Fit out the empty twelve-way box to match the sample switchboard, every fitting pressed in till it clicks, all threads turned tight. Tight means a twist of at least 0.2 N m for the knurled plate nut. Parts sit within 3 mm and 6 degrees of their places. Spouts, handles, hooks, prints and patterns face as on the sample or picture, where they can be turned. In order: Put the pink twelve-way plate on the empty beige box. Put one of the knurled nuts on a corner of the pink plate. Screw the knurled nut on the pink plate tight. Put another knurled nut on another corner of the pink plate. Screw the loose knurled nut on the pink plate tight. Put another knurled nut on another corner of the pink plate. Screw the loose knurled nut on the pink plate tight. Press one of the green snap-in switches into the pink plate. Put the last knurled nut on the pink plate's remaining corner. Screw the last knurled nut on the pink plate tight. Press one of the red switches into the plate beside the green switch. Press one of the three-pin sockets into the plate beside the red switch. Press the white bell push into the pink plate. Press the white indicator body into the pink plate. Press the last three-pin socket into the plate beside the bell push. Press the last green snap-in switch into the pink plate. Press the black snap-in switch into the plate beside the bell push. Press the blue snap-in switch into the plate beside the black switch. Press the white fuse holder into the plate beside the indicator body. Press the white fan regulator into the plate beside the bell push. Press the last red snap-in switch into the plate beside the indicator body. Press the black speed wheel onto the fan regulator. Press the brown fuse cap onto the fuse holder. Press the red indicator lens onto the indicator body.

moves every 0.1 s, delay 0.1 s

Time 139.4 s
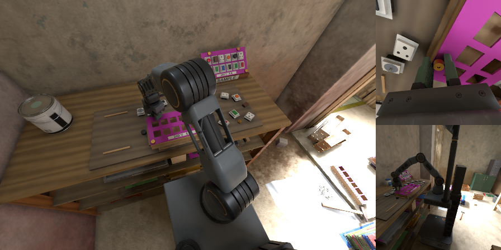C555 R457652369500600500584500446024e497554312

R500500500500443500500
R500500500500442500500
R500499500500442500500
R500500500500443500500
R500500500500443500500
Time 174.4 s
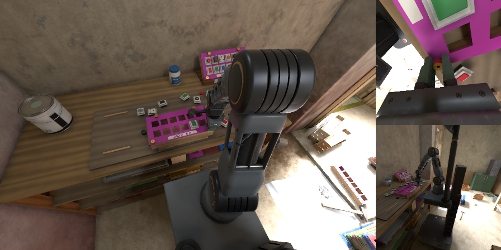C555 R526652349501600500507500600017e526538294

R500500500500558500500
R500500500500558500500
R500500500499558500500
R500500500499558500500
R500500500500558500500
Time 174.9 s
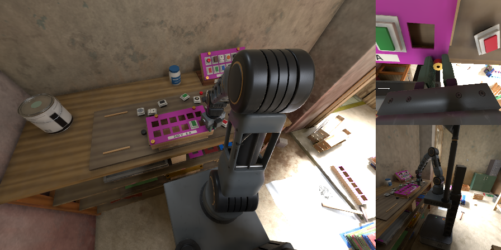C555 R526652349501600500592499539017e526538294

R500500500500558500500
R500500500499558501500
R500500500500558501500
R500500500500558501500
R500500500500558501500
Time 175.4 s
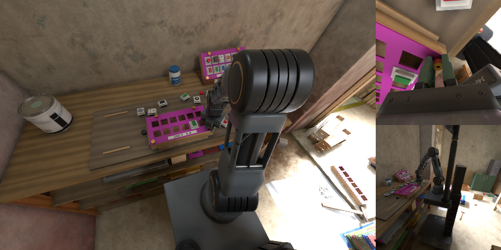C555 R526652349500600500577499436017e526538294

R500500500500558501500
R500500500500558501500
R500500500500558501500
R500500500500558501500
R500500500500558501500
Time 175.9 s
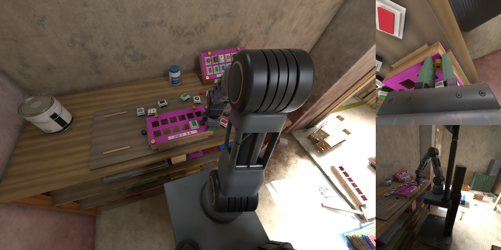C555 R526652349500600500479500402017e527538294

R500500500500558501500
R500500499500558501500
R500500499500558501500
R500500500500545500500
R499500500500521500500
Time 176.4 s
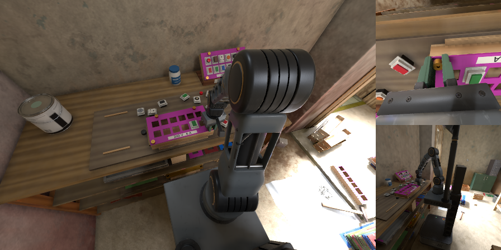C555 R526652349500600500404500472017e527538294

hold
hold
R500500500500500500510
R500500500500500500507
hold
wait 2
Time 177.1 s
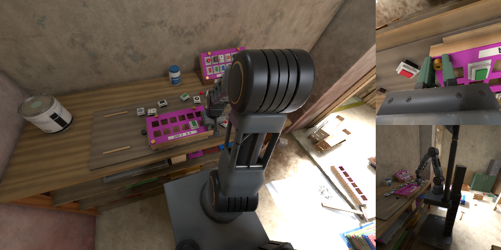C555 R526652349500600500402500482021e527538294

hold
R500500500500496500500
R500499500500476500500
R500499500500454501500
R500500500501444501500
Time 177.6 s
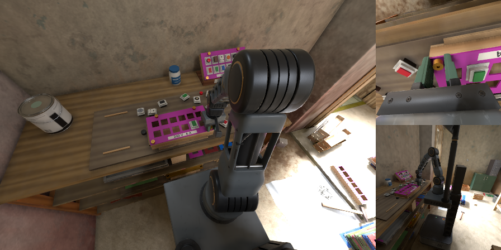C555 R526652349500600500406500467024e527538294

R500501500501443500500
R500500500500442500500
R500500500500442500500
R501500500500442500500
R500500500500443500500
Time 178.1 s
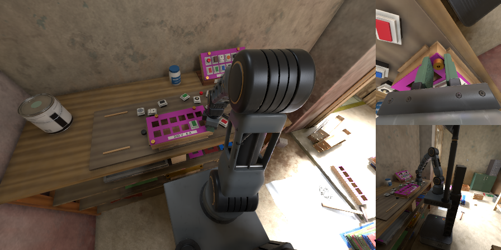C555 R526652349499600500484500401024e527538294

R500500501500443500500
R500500500500442500500
R500500500501442500500
R500500500501443500500
R500500500500443500500
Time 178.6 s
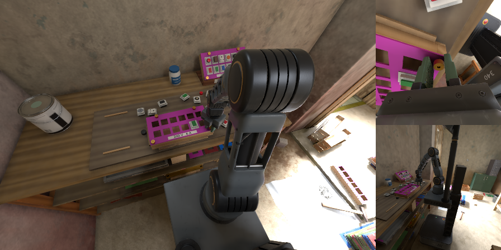C555 R526652349500600500580500440024e527538294

R500500500500442500500
R500500500500442500500
R500500500500443500500
R500500500500442500500
R500500500500442500500
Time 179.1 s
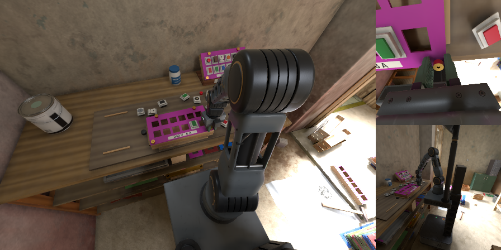C555 R526652349500600500590500543024e527538294

R500500500500443500500
R500500500501443500500
R500500500501442500500
R500499500500442500500
R500499500500442500500
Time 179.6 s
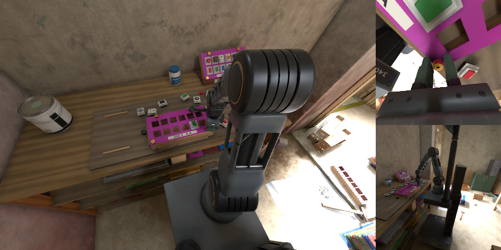C555 R526652349500600501503499600024e526538294

R500500500500447500476
R500500500500466500500
hold
hold
hold
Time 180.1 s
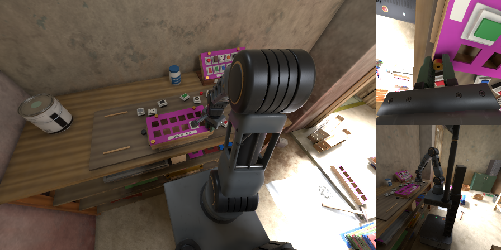C555 R526652349500600500435500576017e527538294

hold
R500500500500504500500
R500500500500524500500
R500500500500546500500
R501500500500555500500
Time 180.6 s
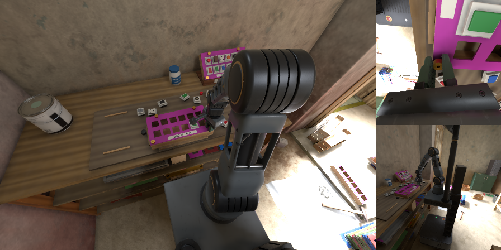C555 R526652349500600500456500590017e527538294

R501500500500557500500
R500500500500558500500
R500500500500558500500
R500500500500558500500
R500500500499558500500
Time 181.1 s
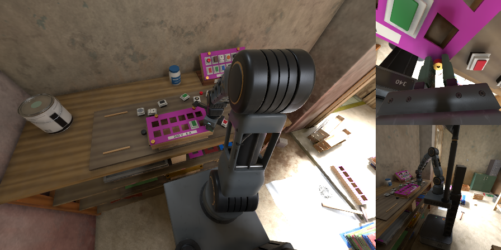C555 R526652349501600500559499581017e526538294

R500500500499557500500
R500500500499557500500
R500500500499558500500
R500500500499558500500
R500500500499558501500
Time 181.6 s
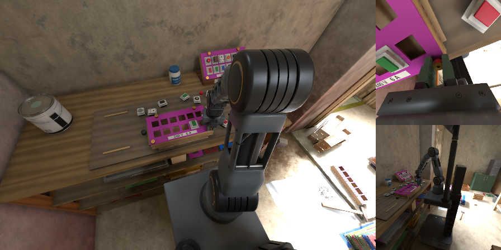C555 R526652349501600500599499485017e526538294

R500500500499558501500
R500500500499557501500
R500500500500557501500
R500500500500558501500
R500500500500558501500
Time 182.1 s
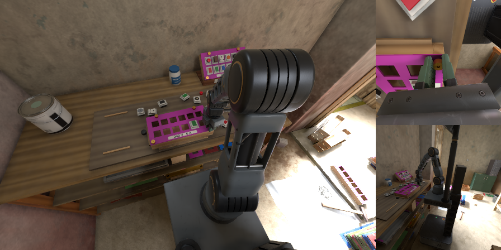C555 R526652349500600500533500406017e527538294

R500500500500558501500
R499500500500557501500
R499500500500557501500
R500500500500558501500
R500500500500558501500
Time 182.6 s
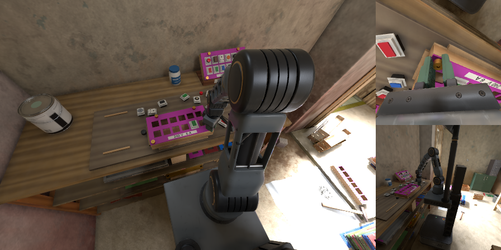C555 R526652349500600500432500427017e527538294

R500500500500553501500
R500500500500533501500
R500500500501512501500
hold
hold
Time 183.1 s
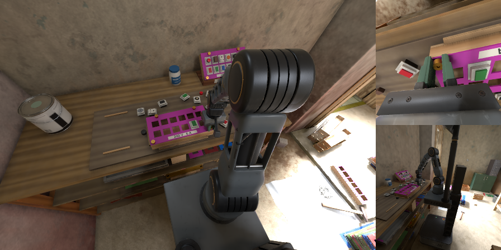C555 R526652349500600500402500481017e527538294

R500500500500500500510
R500500500500500500507
hold
hold
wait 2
R500500500500496500500
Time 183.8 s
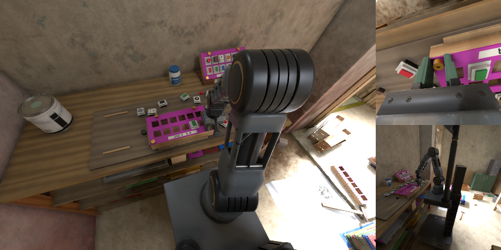C555 R526652349500600500402500481024e527538294

R500500500500476501500
R500500500501454501500
R500500500501444500500
R500500500500443500500
R500500501500442500500
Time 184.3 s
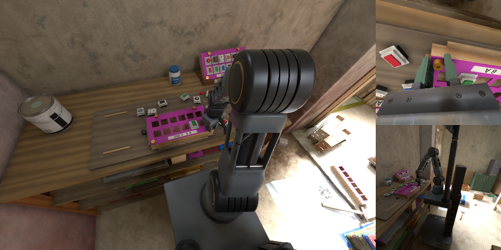C555 R526652349499600500428500431024e527538294

R500500501500442500500
R500500500500442500500
R500500500500443500500
R500500500501442500500
R500500500501442500500
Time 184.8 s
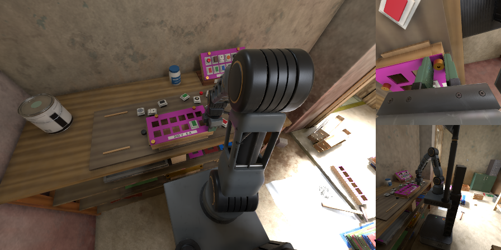C555 R526652349500600499528499404024e527538295

R500500500500443500500
R500500500500443500500
R500500500500442500500
R500500500500442500500
R500500500500442500500
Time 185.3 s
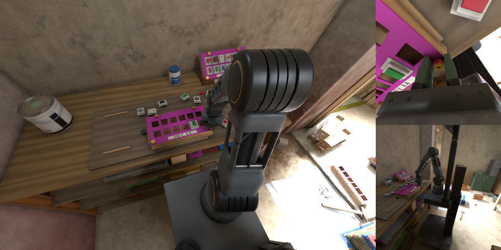C555 R526652349500600499598500481024e527538295

R500500500500443500500
R500500500500443500500
R500500500501442500500
R500500500501442500500
R500500500500442500500
